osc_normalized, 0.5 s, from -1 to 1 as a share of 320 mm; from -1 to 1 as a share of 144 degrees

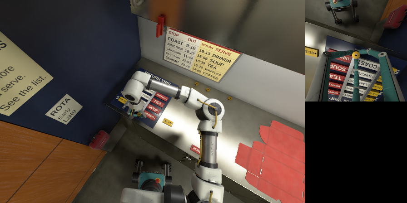R 498 124 50, 0 0 -100, 60 80 0, 22, tips 0 -17 199, 15 8 199, -15 10 199. Base. Camera 216 4 819, 45 5 -89, 10 -99 0

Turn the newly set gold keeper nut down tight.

[0.000, 0.003, -0.004, -0.003, 0.001, -0.438, 0.92, 0.000, 0.000, 0.000, 0.000, 0.000, 0.000, 0.000, 0.000, 0.000, 0.000, 0.000, 0.000]
